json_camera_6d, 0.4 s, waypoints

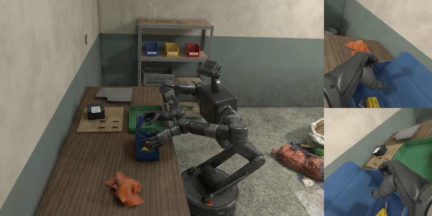R -107 80 1626, -83 50 -24, -48 -42 77, 62, tips 15 7 124, 21 83 125, 4 85 125, -12 83 122, -27 89 109. L -86 167 1459, -90 18 39, 29 -43 86, 60, tips 15 -7 125, 22 -82 125, 4 -82 125, -12 -85 121, -27 -89 109. Base. Camera 967, 4 -89 -46
{"right": {"position": [-0.107, 0.080, 1.626], "rotation": [-0.283, -0.755, -0.592, -0.478, -0.425, 0.769], "gripper": 0.062, "thumb": [0.015, 0.007, 0.124], "index": [0.021, 0.083, 0.125], "middle": [0.004, 0.085, 0.125], "ring": [-0.012, 0.083, 0.122], "little": [-0.027, 0.089, 0.109]}, "left": {"position": [-0.086, 0.167, 1.459], "rotation": [-0.320, -0.887, -0.333, 0.287, -0.426, 0.858], "gripper": 0.060, "thumb": [0.015, -0.007, 0.125], "index": [0.022, -0.082, 0.125], "middle": [0.004, -0.082, 0.125], "ring": [-0.012, -0.085, 0.121], "little": [-0.027, -0.089, 0.109]}, "base": [0.000, 0.000, 0.000]}

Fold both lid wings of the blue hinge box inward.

{"right": {"position": [-0.106, 0.080, 1.625], "rotation": [-0.283, -0.750, -0.598, -0.488, -0.424, 0.763], "gripper": 0.062, "thumb": [0.015, 0.007, 0.124], "index": [0.021, 0.086, 0.125], "middle": [0.004, 0.083, 0.124], "ring": [-0.012, 0.084, 0.122], "little": [-0.027, 0.089, 0.109]}, "left": {"position": [-0.085, 0.165, 1.460], "rotation": [-0.318, -0.888, -0.332, 0.292, -0.425, 0.857], "gripper": 0.061, "thumb": [0.015, -0.007, 0.125], "index": [0.021, -0.085, 0.125], "middle": [0.005, -0.082, 0.124], "ring": [-0.012, -0.086, 0.121], "little": [-0.028, -0.090, 0.109]}, "base": [0.000, 0.000, 0.000]}
